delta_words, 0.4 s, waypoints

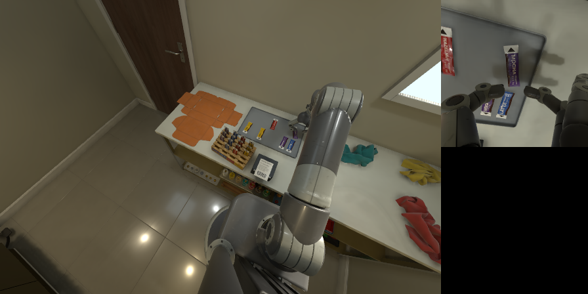R 523 800 580, 4 100 -1, 95 -4 -31, 34, tips 0 -30 157, 30 121 160, 0 28 160, -30 121 160. Base. Camera 1659, 0 87 50, 100 0 0

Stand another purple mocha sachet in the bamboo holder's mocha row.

R right 15 down 12 away 63 ccw 4 tipleft 1 close 1t500500500i500505496m500500500r500503497 B500500500
